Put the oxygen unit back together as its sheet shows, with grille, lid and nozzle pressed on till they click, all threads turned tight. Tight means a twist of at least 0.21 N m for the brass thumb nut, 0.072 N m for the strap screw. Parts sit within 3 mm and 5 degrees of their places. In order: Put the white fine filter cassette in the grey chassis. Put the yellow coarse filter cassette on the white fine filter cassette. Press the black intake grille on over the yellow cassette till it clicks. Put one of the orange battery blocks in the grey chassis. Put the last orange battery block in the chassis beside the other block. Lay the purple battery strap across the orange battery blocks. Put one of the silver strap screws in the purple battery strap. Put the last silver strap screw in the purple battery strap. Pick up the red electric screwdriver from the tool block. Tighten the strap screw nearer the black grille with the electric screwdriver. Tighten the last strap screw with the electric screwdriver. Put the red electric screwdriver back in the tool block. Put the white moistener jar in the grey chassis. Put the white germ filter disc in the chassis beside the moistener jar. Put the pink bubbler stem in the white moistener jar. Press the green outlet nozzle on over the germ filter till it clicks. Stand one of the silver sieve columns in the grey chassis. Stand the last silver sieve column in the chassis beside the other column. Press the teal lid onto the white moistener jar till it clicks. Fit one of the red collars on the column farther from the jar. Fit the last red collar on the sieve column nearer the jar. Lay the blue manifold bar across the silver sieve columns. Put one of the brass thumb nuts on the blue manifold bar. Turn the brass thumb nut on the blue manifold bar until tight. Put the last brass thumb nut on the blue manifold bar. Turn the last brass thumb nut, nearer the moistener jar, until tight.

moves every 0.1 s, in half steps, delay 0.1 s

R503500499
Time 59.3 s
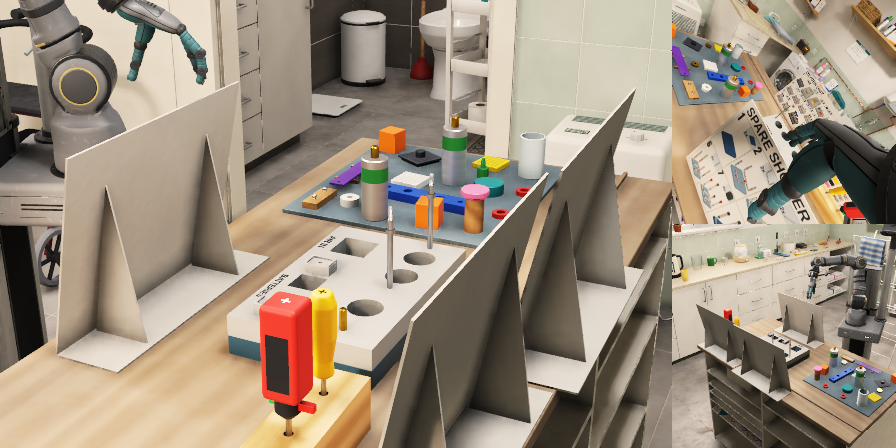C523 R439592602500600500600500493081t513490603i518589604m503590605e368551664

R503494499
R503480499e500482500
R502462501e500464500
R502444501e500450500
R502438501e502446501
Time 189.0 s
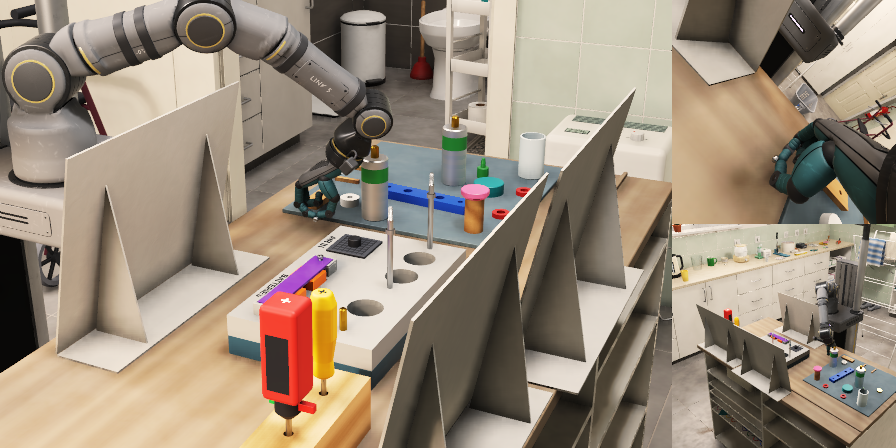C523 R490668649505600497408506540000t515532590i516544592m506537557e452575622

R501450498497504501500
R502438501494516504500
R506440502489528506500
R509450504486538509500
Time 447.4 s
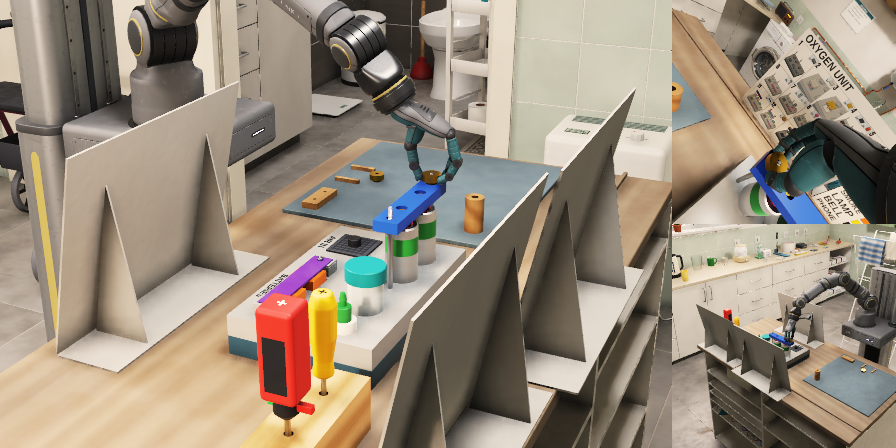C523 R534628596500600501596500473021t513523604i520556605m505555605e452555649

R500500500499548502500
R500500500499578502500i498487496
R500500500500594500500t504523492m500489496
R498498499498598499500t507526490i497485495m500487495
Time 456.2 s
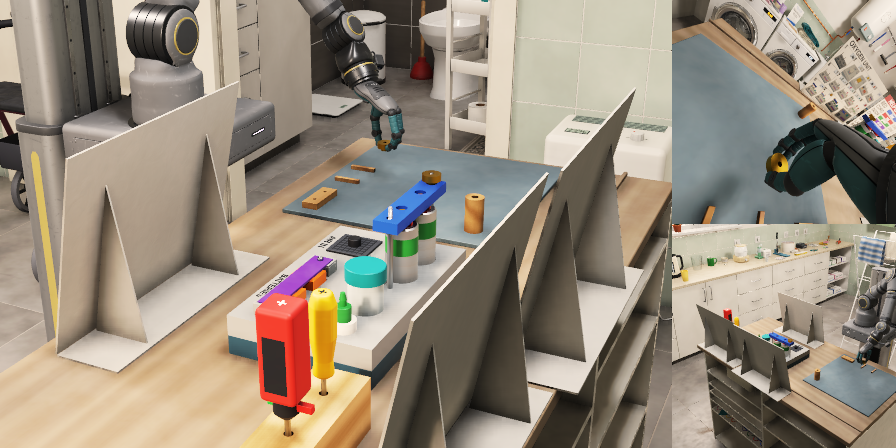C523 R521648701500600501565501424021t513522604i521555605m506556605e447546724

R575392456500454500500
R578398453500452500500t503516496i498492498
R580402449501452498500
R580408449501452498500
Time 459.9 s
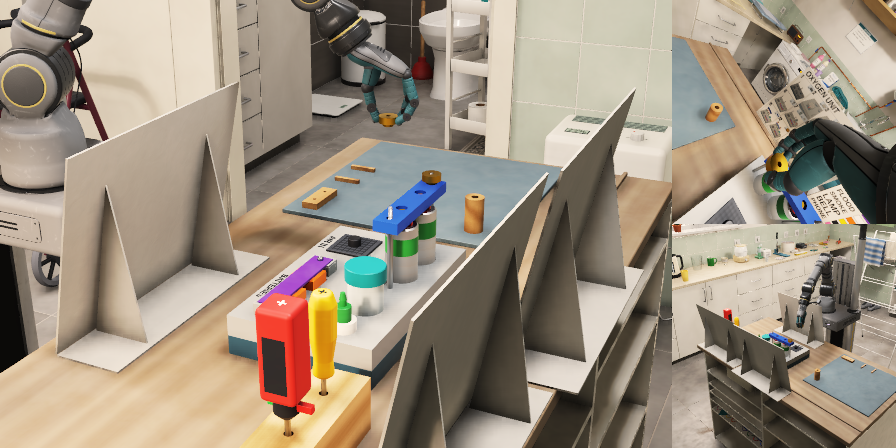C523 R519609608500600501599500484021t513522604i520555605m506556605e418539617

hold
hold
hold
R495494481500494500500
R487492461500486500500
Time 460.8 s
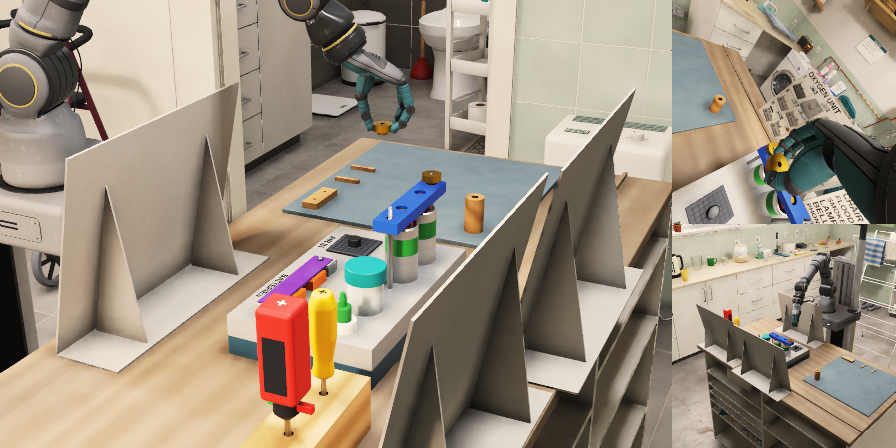C523 R516610598499600501600501498021t513522604i520555605m506556605e417538611

R494522388501452498500
R499518390501452498500
R506514391501452498500
R510514395503454499500
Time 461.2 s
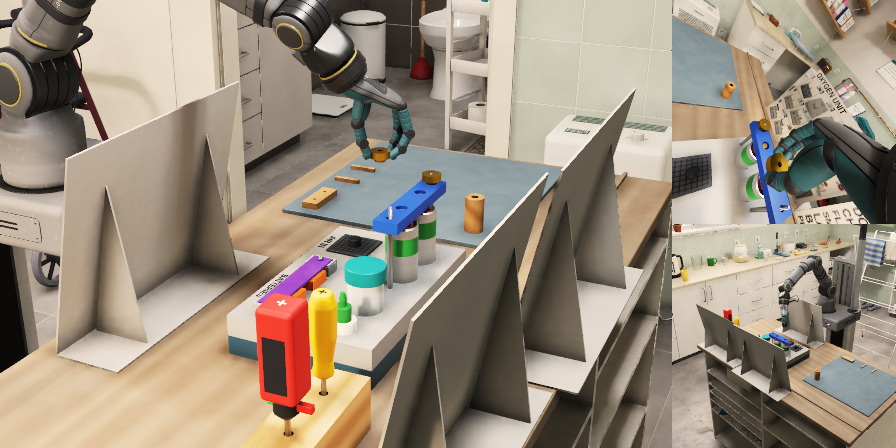C523 R515614580499600501597500524021t513522604i520555605m506556605e420543598

R514518409500460500500
R511524427500470500500
R506528455500480500500
R504528478
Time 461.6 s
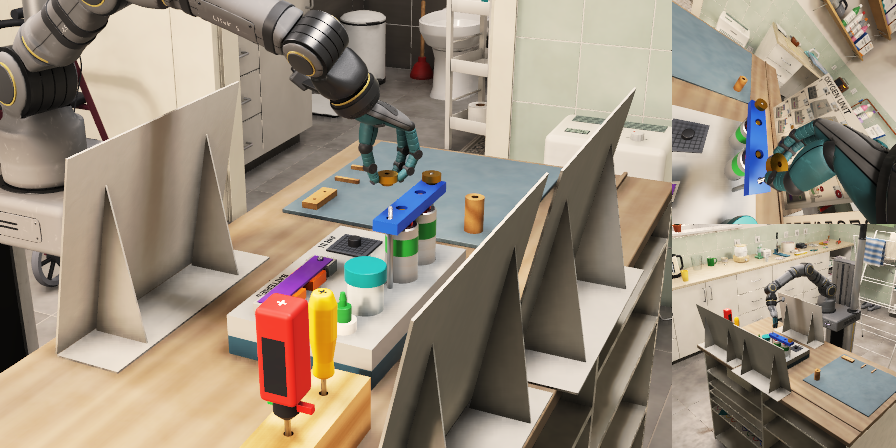C523 R517617566499600501589500545021t513522604i520555605m506556605e427554587

R501522492
R501516496
hold
hold
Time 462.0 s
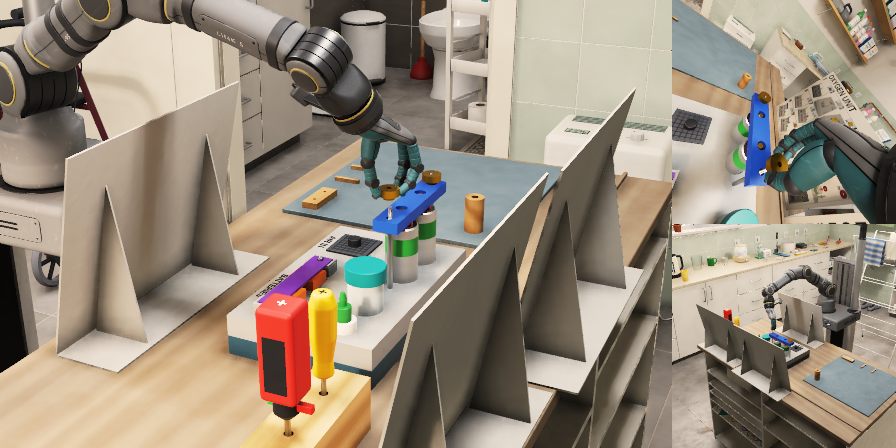C523 R518621564499600501588500547021t513522604i520555605m506556605e428558584

R498502499
hold
hold
R500498500
R500498500
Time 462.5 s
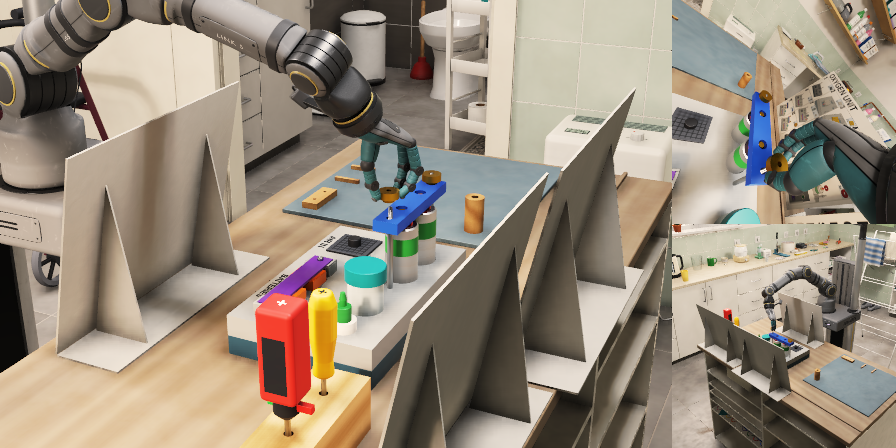C523 R518621564499600501588500547021t513522604i520555605m506556605e428558584

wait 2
R502504501
R504510501
R504514500
R503514499
R503512499
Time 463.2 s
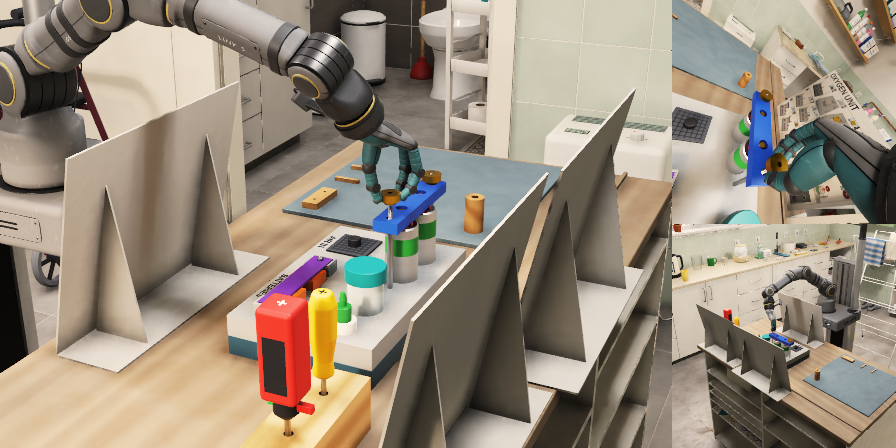C523 R518623564499600501588500547021t513522604i520555605m506556605e429559584

R500510500
hold
hold
hold
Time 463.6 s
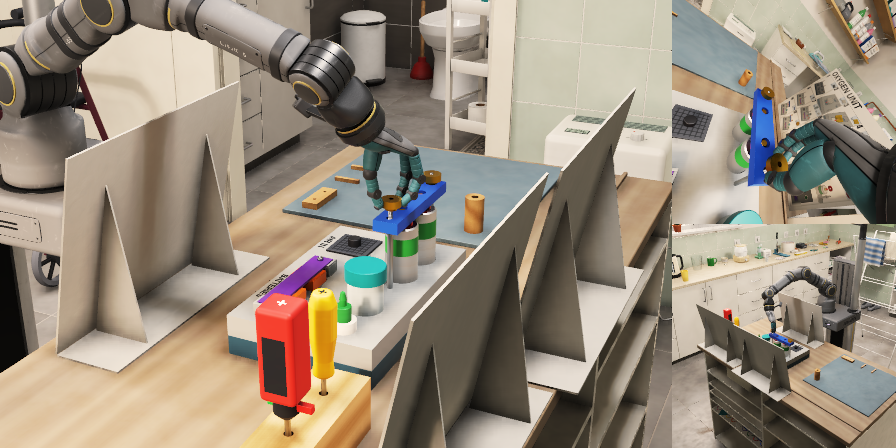C523 R518625564499600501588500547021t513522604i520555605m506556605e429560583

hold
R500508500
R500514500
R500514500
hold
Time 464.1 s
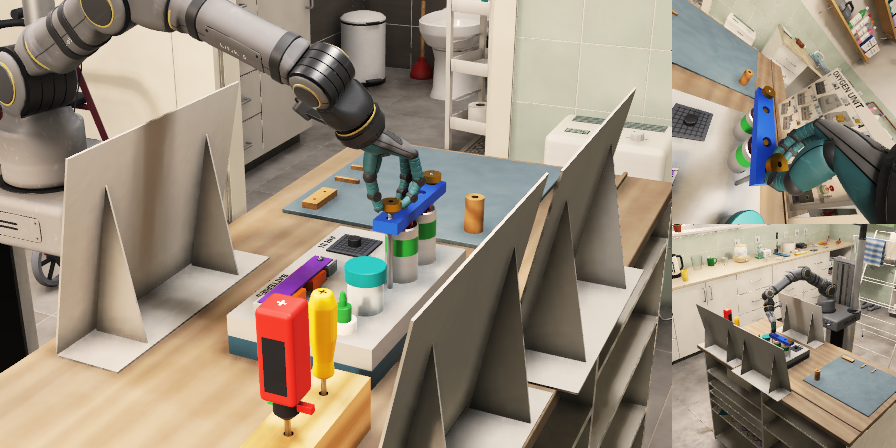C523 R518626564499600501588500547021t513522604i520555605m506556605e430560583

Rt500517495i499493498m499493497
R500502500
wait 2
R501500498498542499500
R501498498497582501500
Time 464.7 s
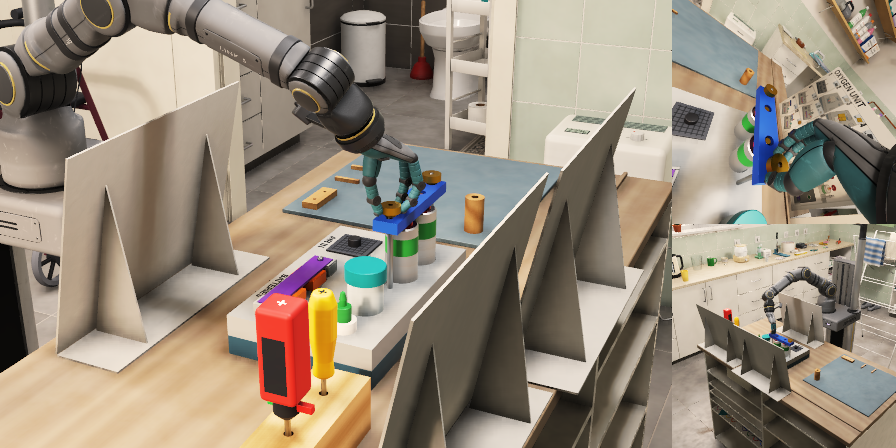C523 R518627564499600501588500547021t513522604i520554605m505555605e430560583

R500498500497614501500
R499500497497628501500
R499500497498632499500
R500500496499628497500t503513497i500495499m500494499
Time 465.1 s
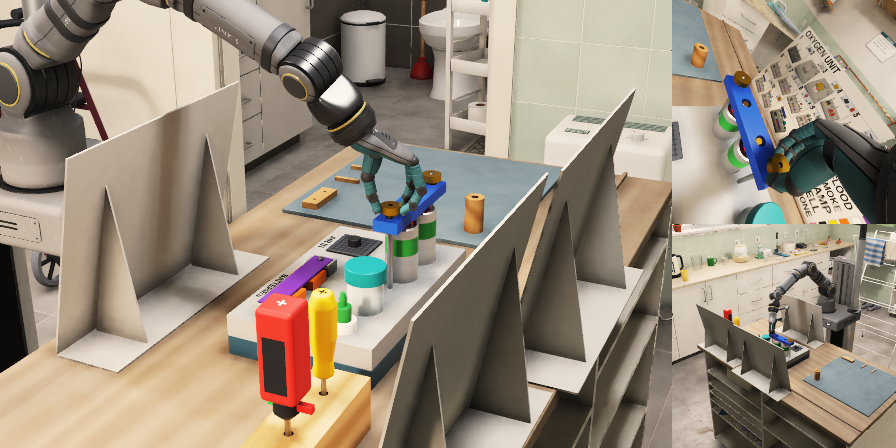C523 R518627564498600501600502497021t511522604i520554605m505556605e428551594

R500496496498600495500t501504500i500498500m500498500
R499496497497566497500t501499500i499500500m500499500
R501496498t501498500i499501500m500501500
R499498497498516499500t501498500i499502500m500502500
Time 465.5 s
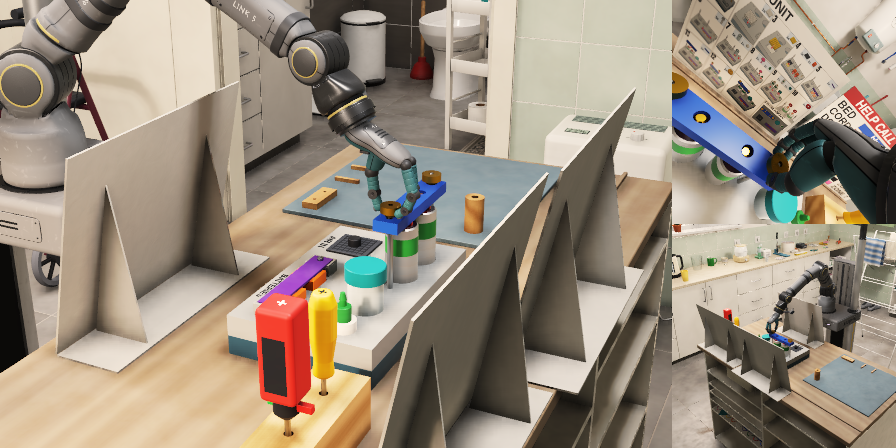C523 R518627564500600501581501441022t510521605i521555606m505557605e433550612

Rt500498500i500502500
Rt500494500i500507500m500505500
Rt501492500i500510500m500508500
hold
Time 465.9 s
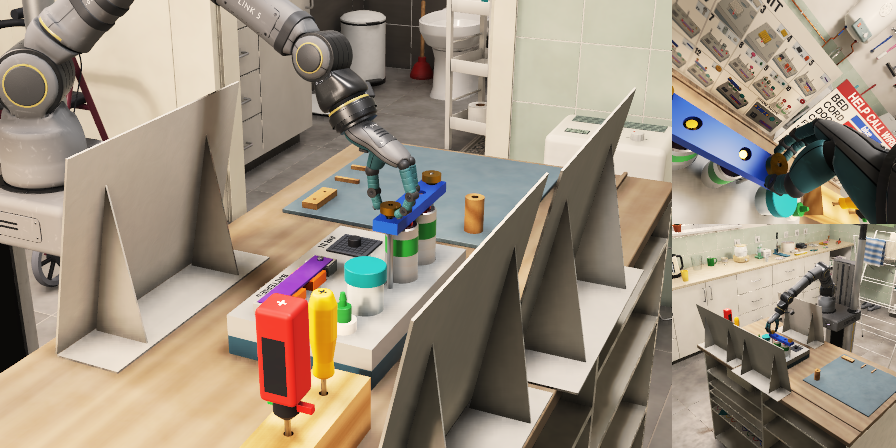C523 R518627564500600500577500436028t511518604i520559606m505560605e433550615

hold
Rt501499500
R507500492
R517502483
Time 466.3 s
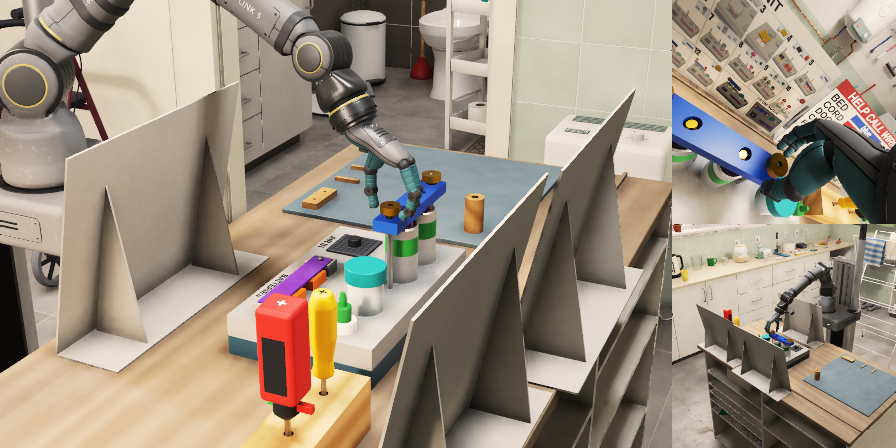C523 R518627564500600500577500436042t512512604i520567606m505566606e433550615

R524502481
R525502490
R525500497
R524500499t501505500
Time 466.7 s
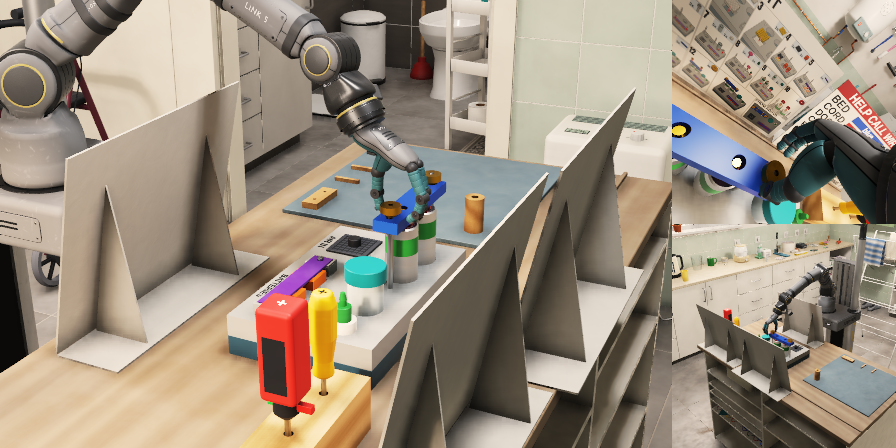C523 R521627562500600500577500436047t512508604i520567606m505566606e436553613

R526500495t502508500
R522500487t502511500
R518500481t501514500
R510500474t499515500
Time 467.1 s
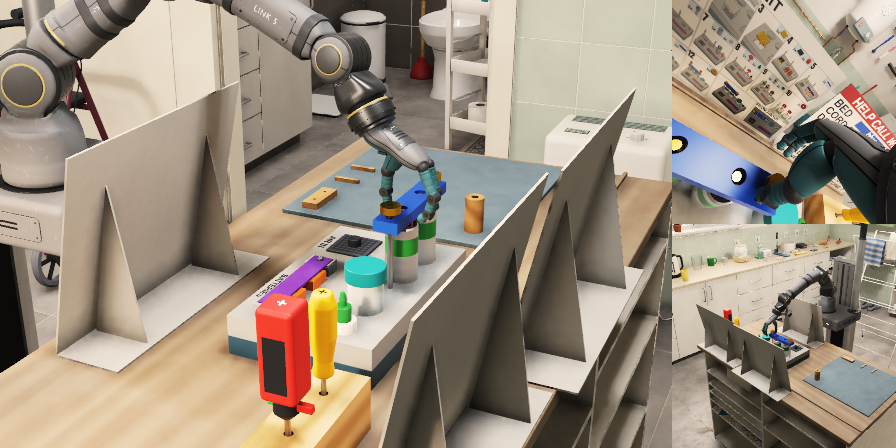C523 R525627562500600501577501436051t514503604i520567606m505566606e438556613

R501500470t497515499
R492500471t494511499
R484500475t491508499
R477500481t490502500
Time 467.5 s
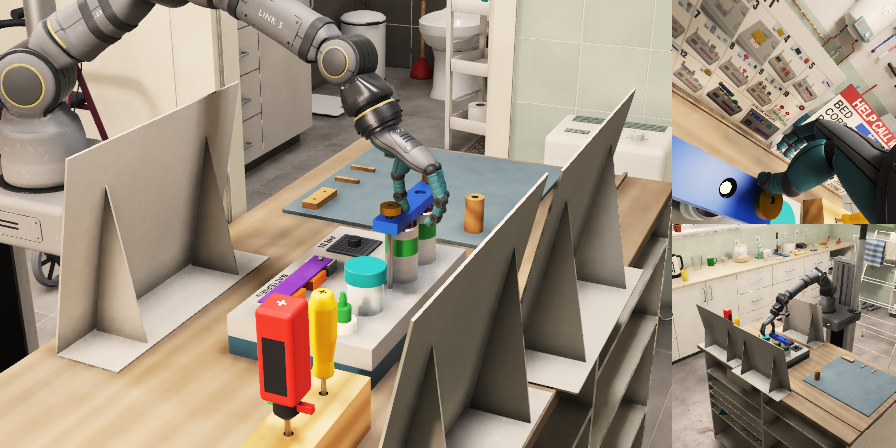C523 R526627559500600501577500436036t520518604i520567606m505566606e439557611

R475500493t491497500
R474502501t492493501
R477502510t495489501
R483502517t497487501
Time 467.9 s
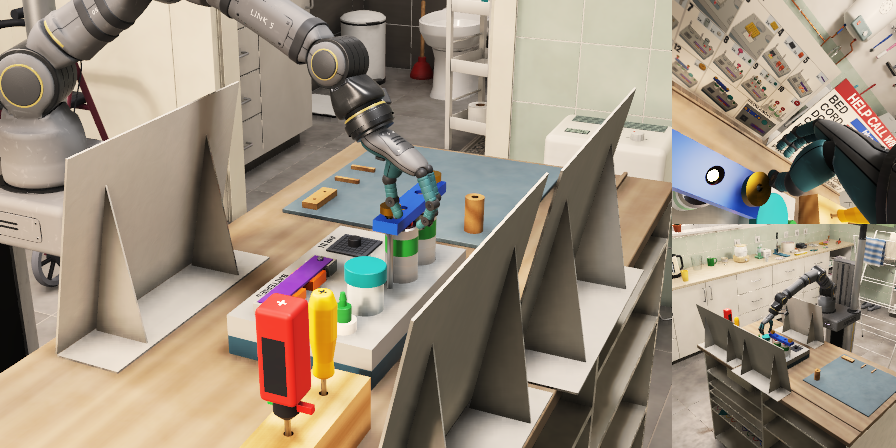C523 R523627557500600500577500436029t510525603i520567606m505566606e437555610

R490500522t501486501
R497500525t503486501
R506500524t506489501
R513500522t508493501
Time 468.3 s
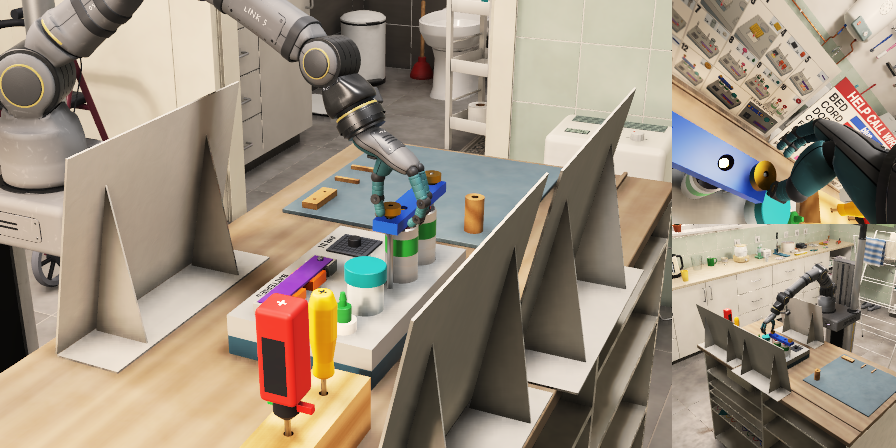C523 R521627559500600500577500436042t504512604i520567606m505566606e436553612

R520500516t510497500
R523498507t510502500
R522498498t507505500
R520500488t504508500
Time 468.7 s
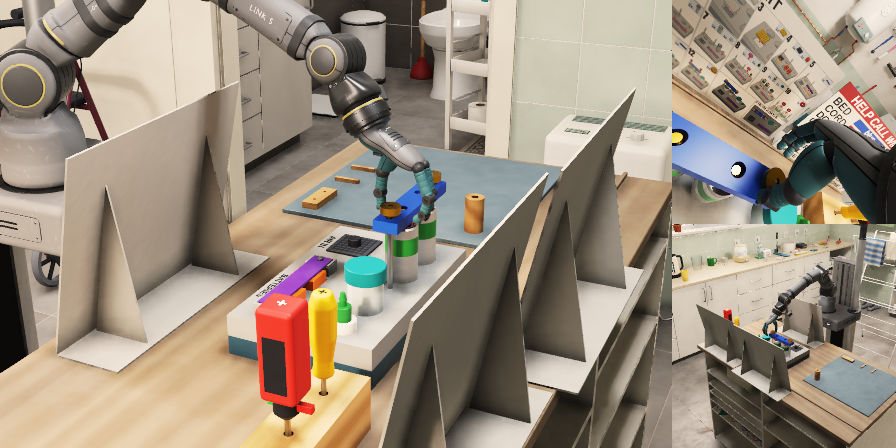C523 R523627562500600500577500436052t513503604i520567606m505566606e437554613

R513500482t501509500
R507500477t498509500
R499500474t496510500
R491500473t495510500
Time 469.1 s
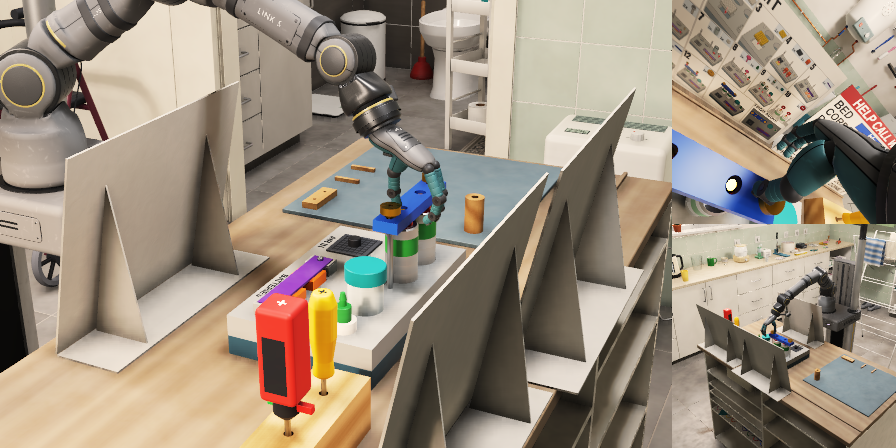C523 R526627561500600500577500436048t520506604i520567606m505566606e439557611

R484500475t493509500
R476500478t489506500e492490499
R473500487t487501500
R470502499t488495501
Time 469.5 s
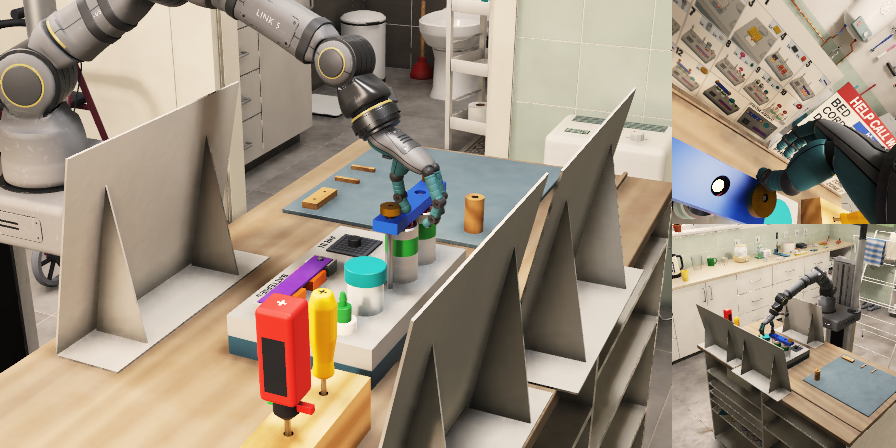C523 R525627558501600500576500435034t522521603i520567606m505566606e439557610

R473504509t488490501
R481504516t491486501
R489504524t495484501
R497502525t500484501
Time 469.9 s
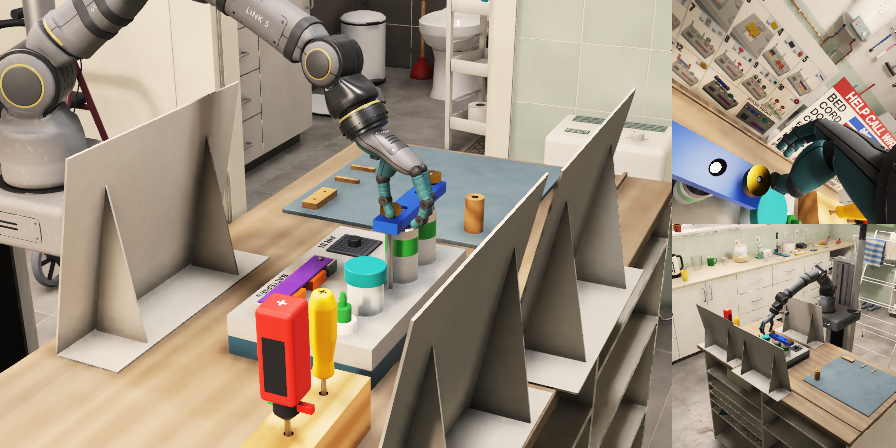C523 R522627557500600500577500436032t506522603i520567606m505566606e437554611

R506500524t503487501
R512500520t506492501
R518500513t508497501
R519500505t509501501
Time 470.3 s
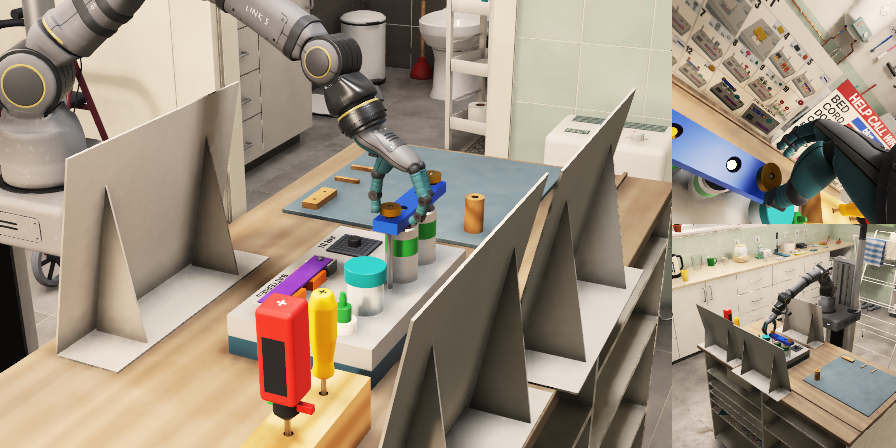C523 R522627561500600500577500436050t505505604i520567606m505566606e436554613

R520498497t508505501
R520500488t506508501
R515498482t504511500
R509500476t502513500
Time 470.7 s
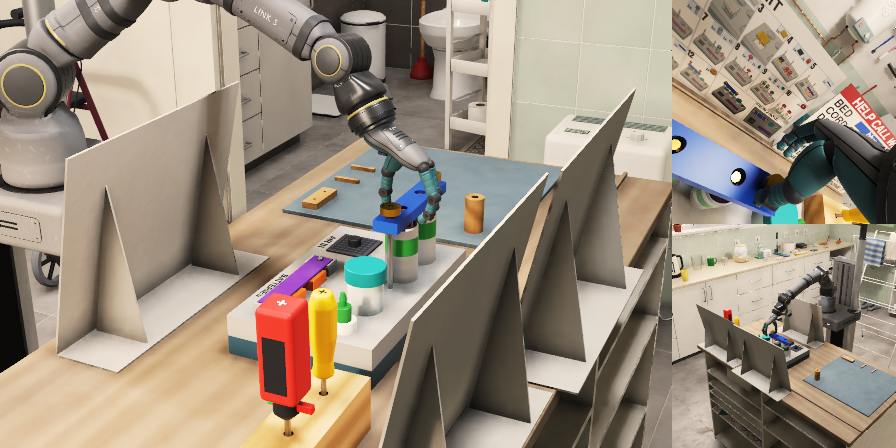C523 R525627562500600500577500436053t514501604i520567606m505566606e438556613

R501500475t498514500
R492500471t496513499
R483500476t494510499
R478500479t490509499
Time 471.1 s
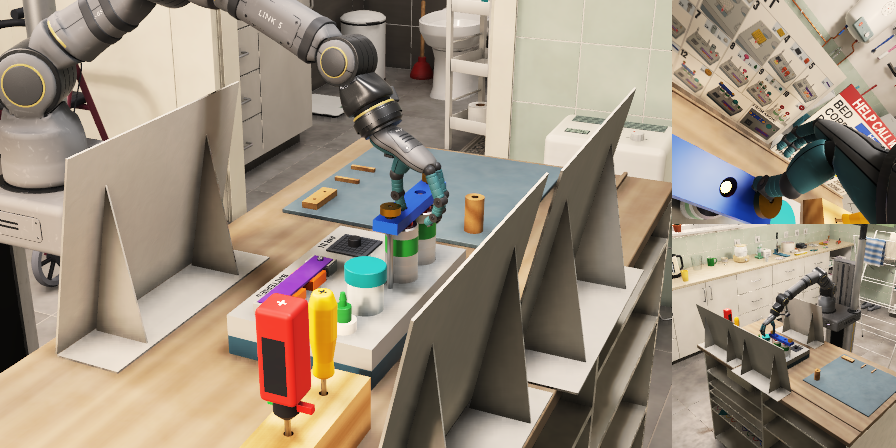C523 R526627560500600501577500436044t523510604i520567606m505566606e439557611

R473500485t487504500
R472500496t486498500
R474502507t488492501
R479502516t491488501
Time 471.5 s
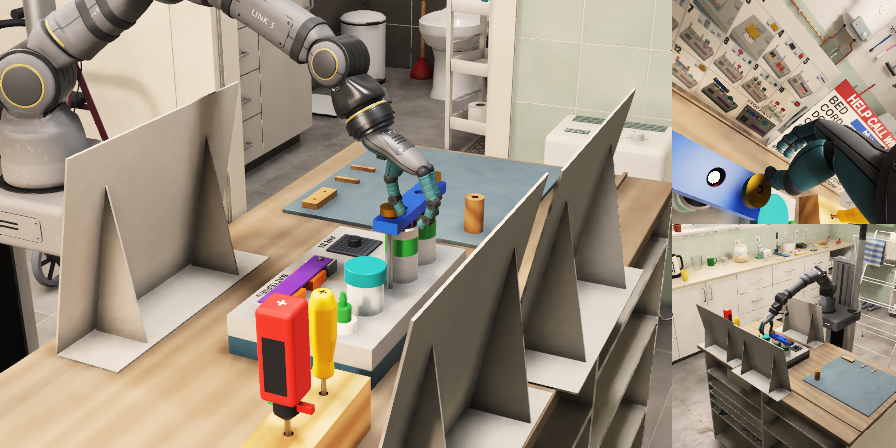C523 R523627557500600500576500436029t515526602i520567606m505566606e438555611

R488502521t495485502
R497502525t500484502
R496502526t503486501
R489502528t506489501
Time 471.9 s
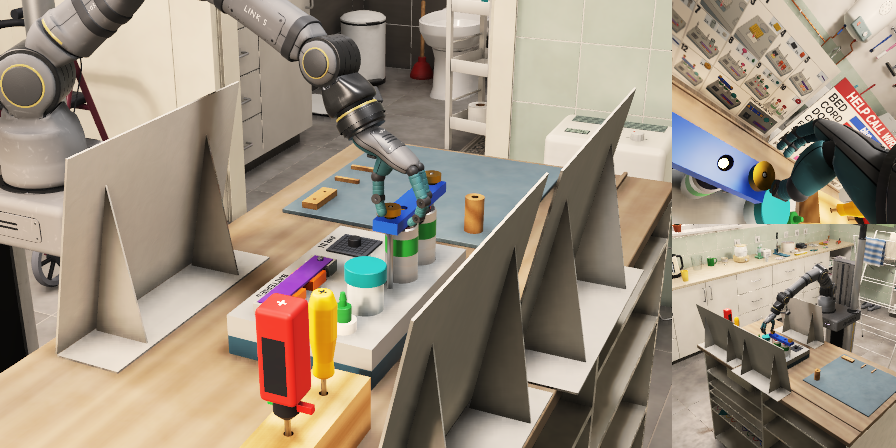C523 R521627559500600500577500436039t503516603i520567606m505566606e436553612

R484500524t509494501
Rt507501501
Rt504505501
Rt502506500
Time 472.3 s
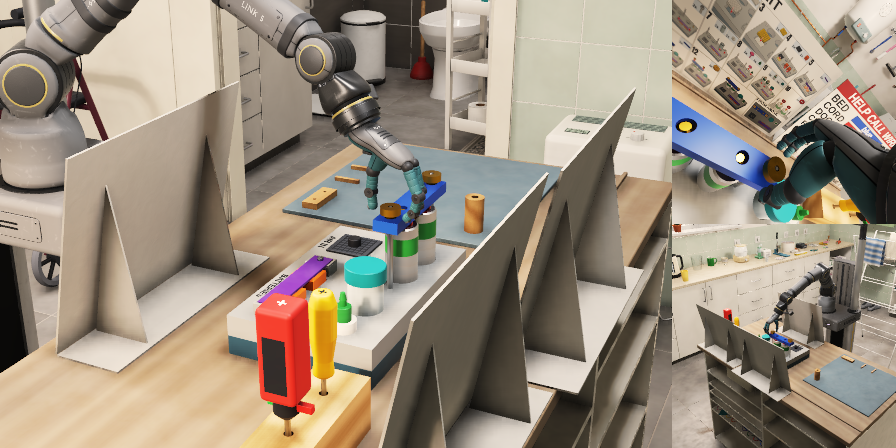C523 R519627563500600500577500436049t511506604i520567606m505566606e434551615

R498500499
hold
R501500498t500501500
R507500492
R513500488
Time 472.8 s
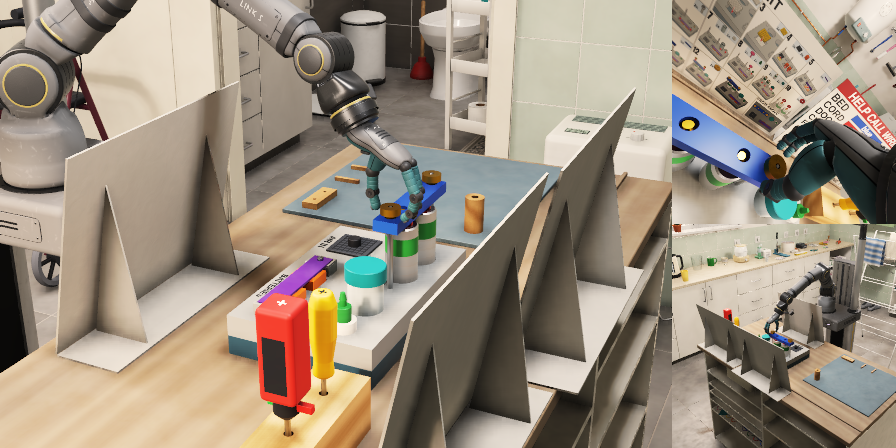C523 R519627563500600500577500436043t513512605i520567606m505566606e434551615

R520500493
R523498500
R526498504
R529500498t502505500
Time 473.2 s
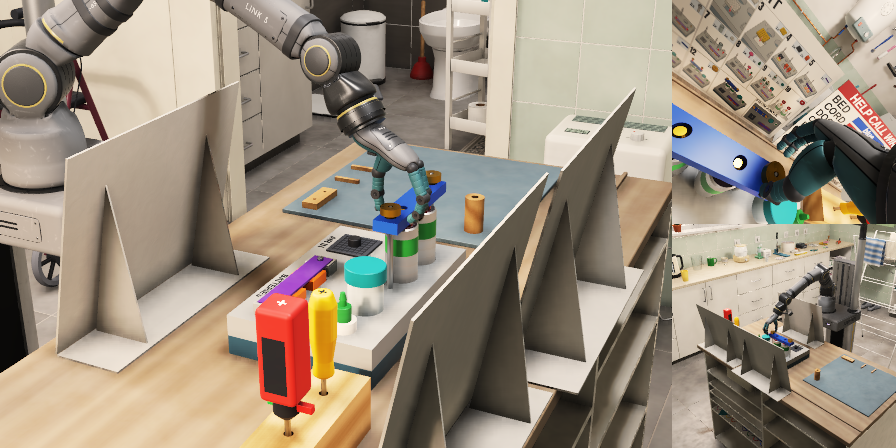C523 R521627562500600500577500436046t511508605i520567606m505566606e436553614

R528500489t502507500
R522500481t502509500
R515498473t500510500
R506498468t498511499
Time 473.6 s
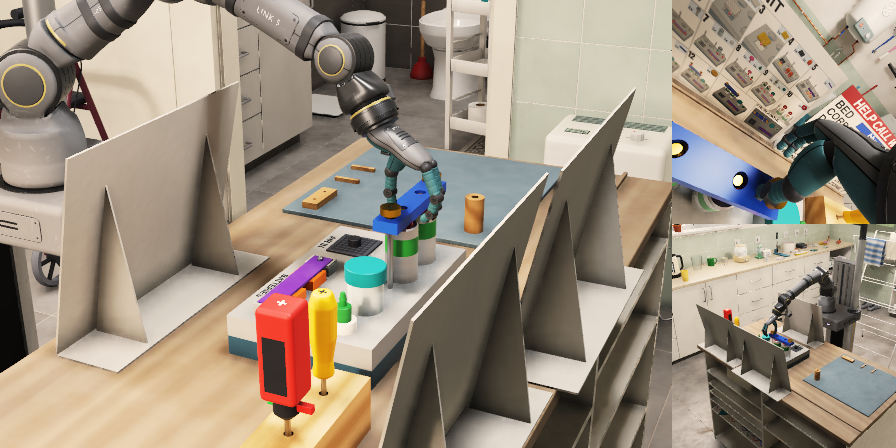C523 R526627562500600501577500436048t515506605i520567606m505566606e439557613

R496498466t496509499
R487500467t493507499
R477500476t492503499
R472502485t492498500
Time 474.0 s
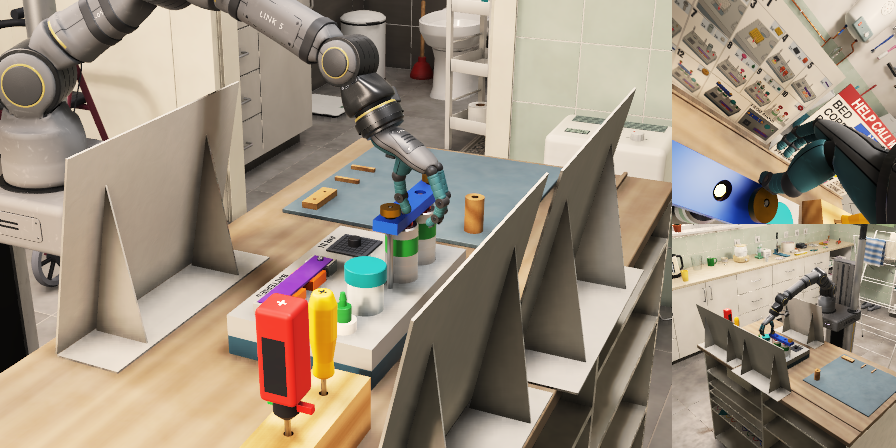C523 R527627558500600500577500436035t518519604i520567606m505566606e439558610

R469502497t493495500
R470502506t494492501
R475500516t497490501
R481500523t499488501
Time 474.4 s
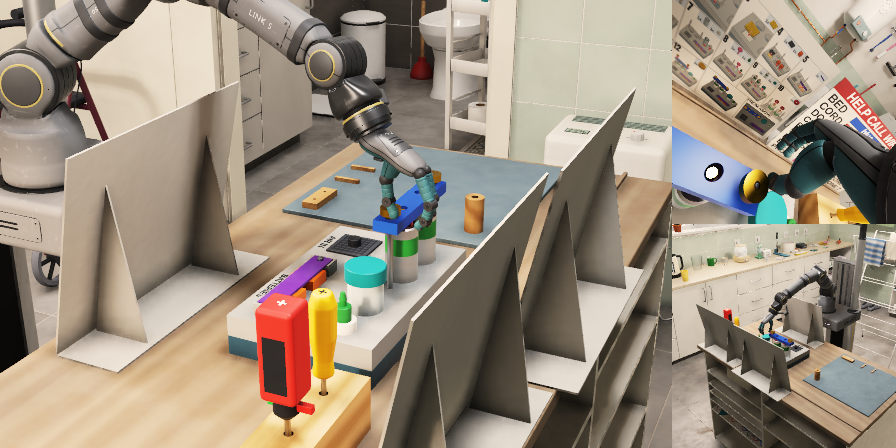C523 R522627556500600500577500436032t509522603i520567606m505566606e437555610

R492500527t502488501
R502500529t504489501
R511500526t506493501
R518500520t507498501
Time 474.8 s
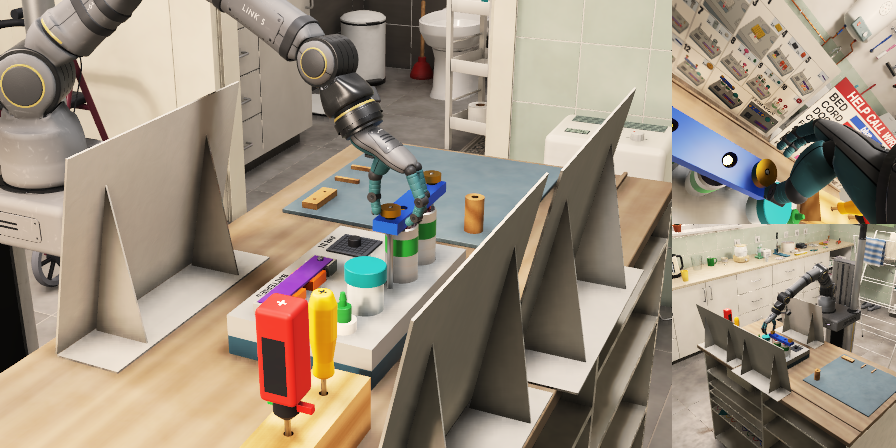C523 R520627560500600500577500436046t507509604i520567606m505566606e436553613

R524500511
R525500501t504503500
R525498490t502505500
R522500483t501506500
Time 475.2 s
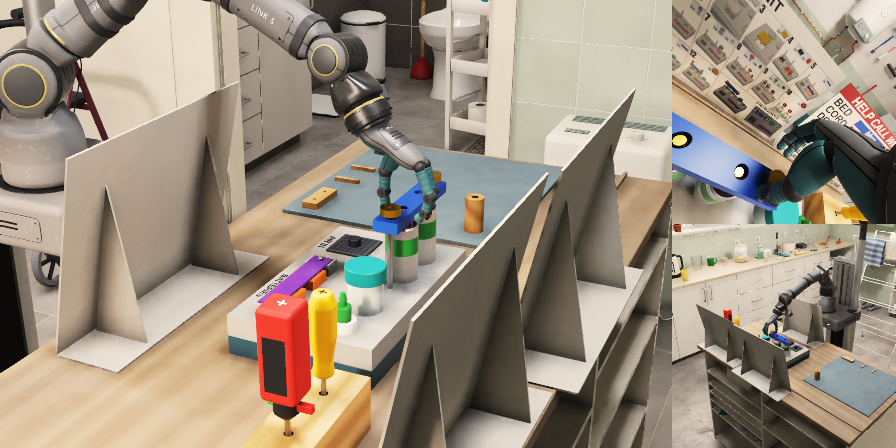C523 R524627563500600500577500436049t514505605i520567606m505566606e437555614

R515498473t499506500
R505500470t498508500
R495500468t496509499
R486500469t493508499
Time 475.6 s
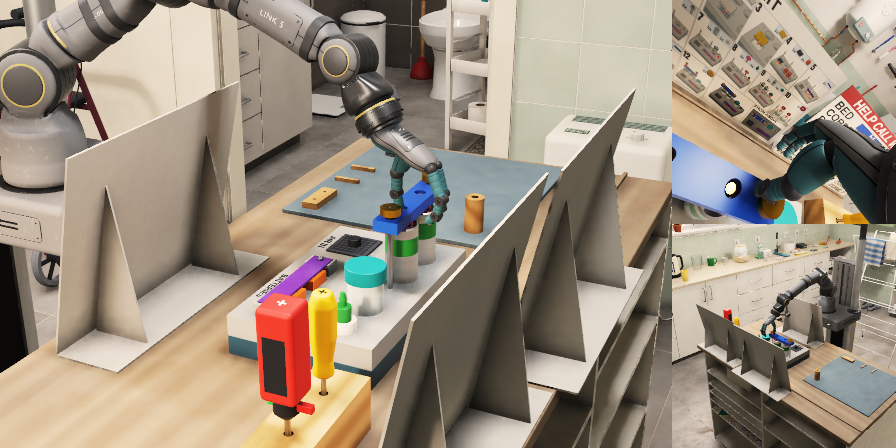C523 R527627561500600501577500436047t519508605i520567606m505566606e439558612

R476500474
R469500480
R466500493t488497500
R467502507t490493500
